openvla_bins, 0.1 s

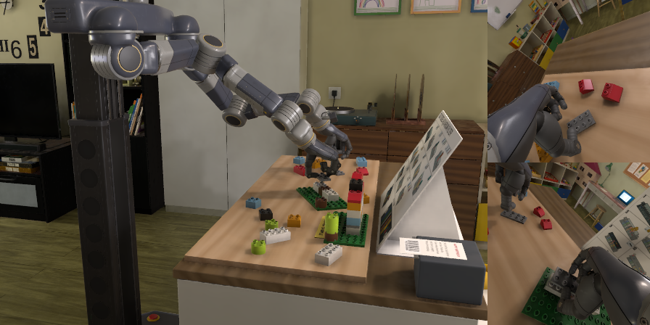R 233 47 1440, 3 92 39, 98 -11 18, 15, tips 17 25 107, 18 67 109, 6 43 68, -10 41 61, -21 40 55. L 316 -5 1663, 0 97 25, -89 11 -43, 23, tips 17 -20 106, 17 -73 107, 6 -44 74, -10 -40 65, -22 -39 59. Base. Camera 456, -1 -97 -24

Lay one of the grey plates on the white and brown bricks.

128 132 129 128 128 128 31 128 128 128 128 128 128 128 128 128 128 128 128 128 128 128 128 128 128 128 128 128 60 128 128 128 128 128 128 128 128 128 128 128 128 128 128 128 128 128 128
